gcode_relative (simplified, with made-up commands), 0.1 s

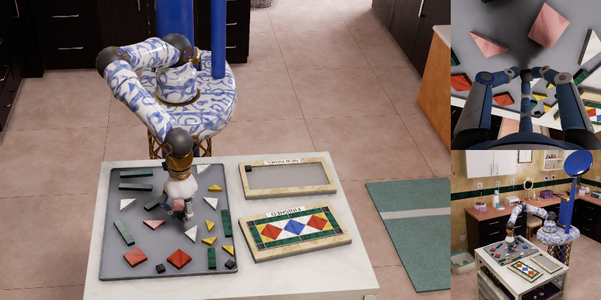R 594 8 873, 0 0 -100, 6 100 0, 21, tips 0 -20 146, 16 9 146, -15 9 146. Base. Camera 1767 32 2001, -79 6 -61, 7 100 1

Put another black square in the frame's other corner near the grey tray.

G91 G1 X-14.5 Y24.3 Z-0.1 A0.0 B0.3 C5.7 S6.3
